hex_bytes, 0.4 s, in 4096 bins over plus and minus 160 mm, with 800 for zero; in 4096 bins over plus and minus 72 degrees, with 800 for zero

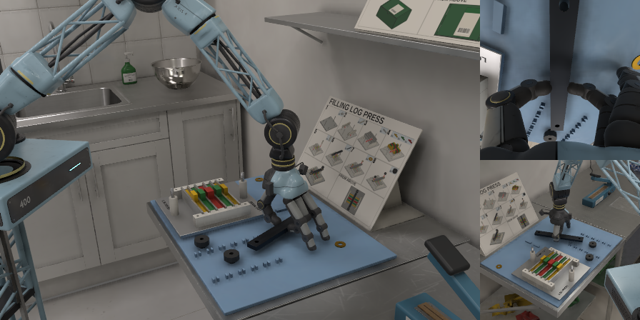R 90 660 1145, 1 100 -1, 73 -1 -69, 25, tips 0 -26 157, 30 108 169, 0 22 159, -30 108 169. Camera 1489, -2 37 93, 100 4 0

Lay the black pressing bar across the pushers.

7C56114D27FD807888EF280080080080077D84780080080080079E832
